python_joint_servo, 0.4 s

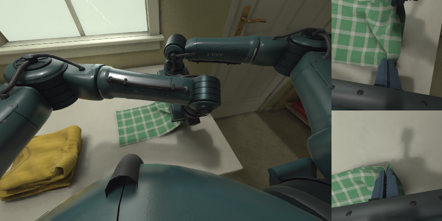R joints 94 36 -97 98 -97 81 63, 506 -142 863, 17 -2 -99, 0 -100 2, 3. L joints 91 -11 -95 96 66 -92 108, 369 -145 866, 43 -1 -90, -1 -100 0, 2. Torso joints 302. Base. Head -14 48. Camera 105 -19 1228, 64 -16 -75, -24 -97 0
right.servo_j([1.638, 0.623, -1.687, 1.711, -1.687, 1.422, 1.102])
right.gripper.move(0.003)
left.servo_j([1.596, -0.200, -1.661, 1.677, 1.159, -1.603, 1.878])
left.gripper.move(0.002)
torso.move(0.302)
base.move(0.000, 0.000, 0.000)
head.move(-0.241, 0.846)

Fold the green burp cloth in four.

right.servo_j([1.684, 0.529, -1.663, 1.674, -1.652, 1.494, 1.112])
right.gripper.move(0.001)
left.servo_j([1.629, -0.096, -1.595, 1.811, 1.181, -1.640, 1.930])
left.gripper.move(0.000)
